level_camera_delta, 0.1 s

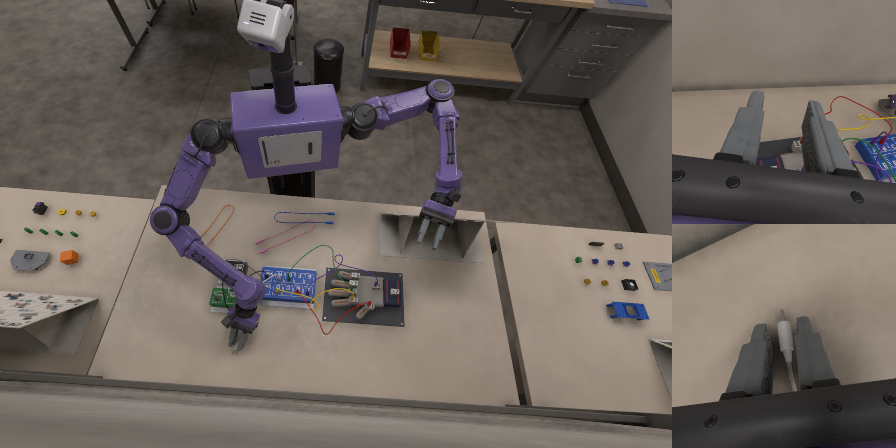R -264 1141 146, -25 69 -68, -94 0 34, 24. L 323 841 395, -37 24 -90, -93 0 38, 36. Base. Camera 1960, 5 88 47, 100 -6 0

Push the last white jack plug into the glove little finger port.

R500501500501500500476 L500500500 B500500500
